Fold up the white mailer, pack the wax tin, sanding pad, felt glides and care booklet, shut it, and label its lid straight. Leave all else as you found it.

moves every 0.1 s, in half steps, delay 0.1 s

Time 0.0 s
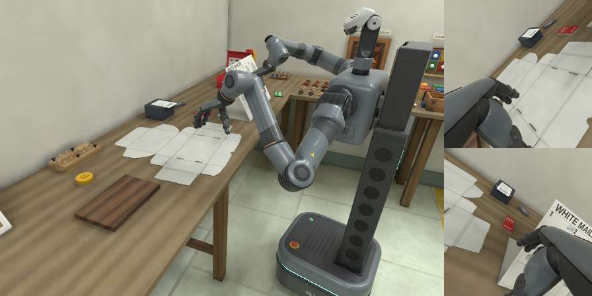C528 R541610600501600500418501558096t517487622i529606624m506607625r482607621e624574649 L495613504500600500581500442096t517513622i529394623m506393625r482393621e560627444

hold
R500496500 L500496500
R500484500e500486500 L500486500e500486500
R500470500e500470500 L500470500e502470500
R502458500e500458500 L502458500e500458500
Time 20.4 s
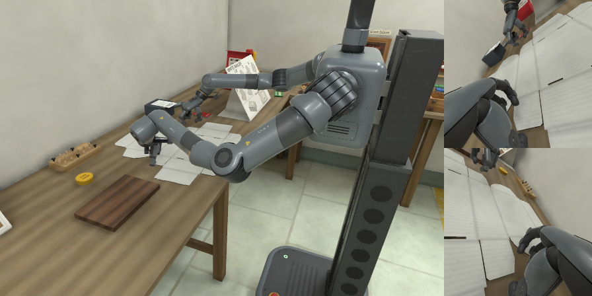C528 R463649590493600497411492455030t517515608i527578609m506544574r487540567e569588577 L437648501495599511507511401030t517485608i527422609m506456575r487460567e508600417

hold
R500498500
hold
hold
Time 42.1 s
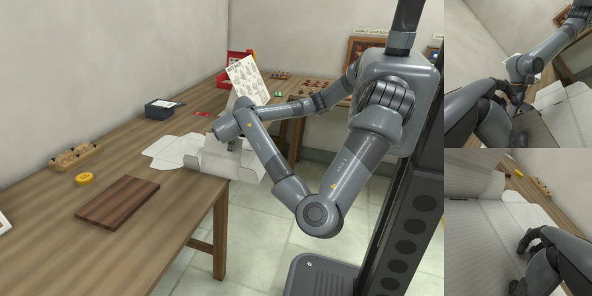C528 R499652528499600498400499491028t517516608i527577609m506544575r487540567e609607558 L510619490502589545496545411030t517485608i527422609m506456575r487460567e557611378

L463504412t500495499i499505499m500500497r500500497
L465504414494500500500t500501500i500499500m500500502r500500501
L467492420486500500500i500498501
L473478440478498500500
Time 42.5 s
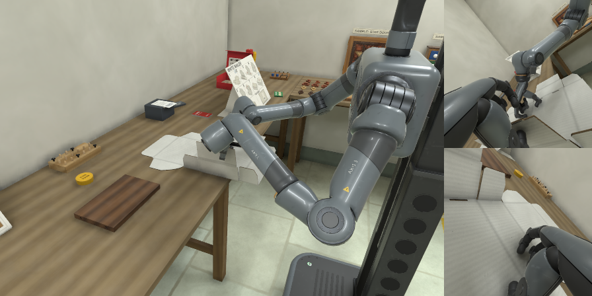C528 R499652527499600498400499491030t517515608i527578609m506544575r487540567e609607558 L504619474502590544496544410024t517481607i526427608m506456572r487460564e560607370

L476464474474492500500
R502488500502500494500 L480462512474484500500
R506466500502500492500 L483474544476476500500
R508456506502494494500 L485494564480470498500
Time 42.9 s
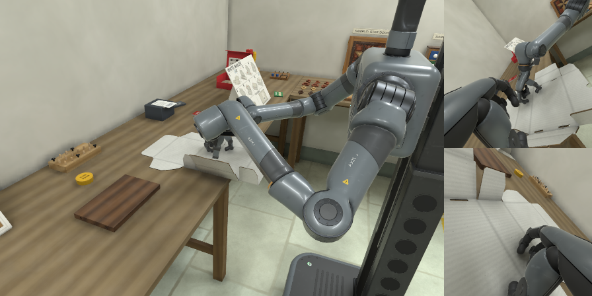C528 R499651527501600499400501491030t517515608i527578609m506544575r487540567e609606558 L498612464500596527502527404027t517483607i527424609m506456575r487460567e553599367

R508464516500482498500 L487514570484468498500
R506478526498472500500 L487530570486468496500
R508490532498468502500 L487538570486468496500
R508498534498466502500 L489540570488466496500
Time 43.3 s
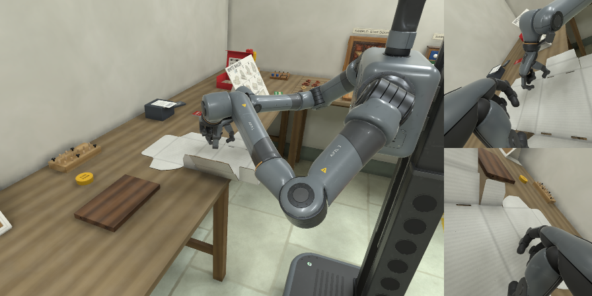C528 R501644531503600500402503479030t517515608i527578609m506544575r487540567e608602563 L494614478499599513525513404027t517483607i527424609m506456575r487460567e544598376

R506500534498466502500 L489540570488466496500
R506500534498466502500 L489542568486468496500
R508500536498464502500 L489544566488468496500
R508500534496464504500 L489552558490472498500
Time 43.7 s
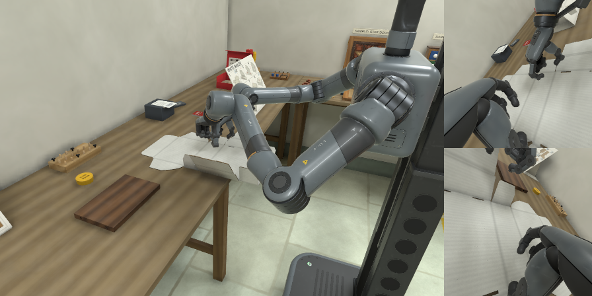C528 R502643537501600499410501457030t517515608i527578609m506544575r487540567e610596568 L491622491500600504546503411027t517483607i527424609m506456575r487460567e538601392

R506498534496466504500 L493566544492480498500
R508500534498466502500 L498580526494488498500
R508500534498464502500 L500588510498494500500
R506498532498464504500 L502582502
